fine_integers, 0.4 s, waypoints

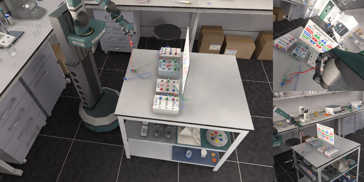R 437 24 376, 0 0 -100, 100 2 0, 0, tips 17 37 106, 23 48 107, 7 45 63. Base. Camera 1007 -1030 1173, -30 58 -76, 91 41 -5
43734,2400,37585,-21965,-22450,-7,0,1749,3713,10566,2282,4786,10673,670,4464,6286,0,0,0

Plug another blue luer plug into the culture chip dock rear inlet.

45870,635,42049,-22456,-21964,-12,55,1879,4233,10369,2095,4385,10417,672,4438,6296,-1,0,-2
